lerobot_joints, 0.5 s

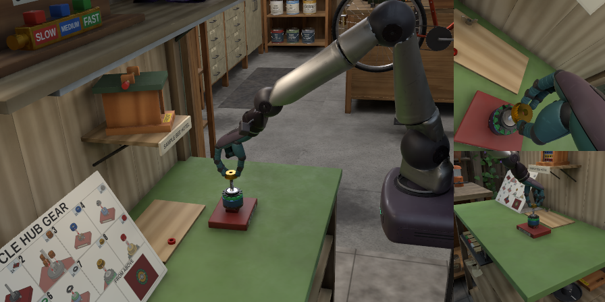R joints -41 22 -39 108 12 18 5, 561 55 146, 0 -1 -100, 99 -13 0, 24, tips 15 27 124, 24 65 125, 6 66 126, -10 43 56, -22 42 51. Torso joints 672. Base. Camera 157 1264 770, 30 -87 -40, -95 -29 -7
{"j1.pos": -40.7, "j2.pos": 21.9, "j3.pos": -39.0, "j4.pos": 108.5, "j5.pos": 12.3, "j6.pos": 18.3, "j7.pos": 5.2, "grip.pos": 25, "thumb_x.pos": 15.1, "thumb_y.pos": 26.6, "thumb_z.pos": 124.4, "index_x.pos": 24.0, "index_y.pos": 64.7, "index_z.pos": 125.4, "middle_x.pos": 6.1, "middle_y.pos": 65.9, "middle_z.pos": 125.8, "ring_x.pos": -9.6, "ring_y.pos": 42.7, "ring_z.pos": 56.0, "little_x.pos": -21.9, "little_y.pos": 41.7, "little_z.pos": 50.6, "t1.pos": 672.1, "forward.pos": 0.0, "left.pos": 0.0, "turn_left.pos": 0.0}

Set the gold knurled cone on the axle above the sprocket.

{"j1.pos": -37.8, "j2.pos": 23.5, "j3.pos": -35.7, "j4.pos": 109.7, "j5.pos": 14.4, "j6.pos": 15.1, "j7.pos": 3.7, "grip.pos": 9, "thumb_x.pos": 17.1, "thumb_y.pos": 45.9, "thumb_z.pos": 119.0, "index_x.pos": 22.5, "index_y.pos": 55.5, "index_z.pos": 122.9, "middle_x.pos": 5.5, "middle_y.pos": 54.5, "middle_z.pos": 121.2, "ring_x.pos": -9.8, "ring_y.pos": 42.2, "ring_z.pos": 56.2, "little_x.pos": -21.4, "little_y.pos": 41.1, "little_z.pos": 51.1, "t1.pos": 672.1, "forward.pos": -0.1, "left.pos": -0.2, "turn_left.pos": 0.0}
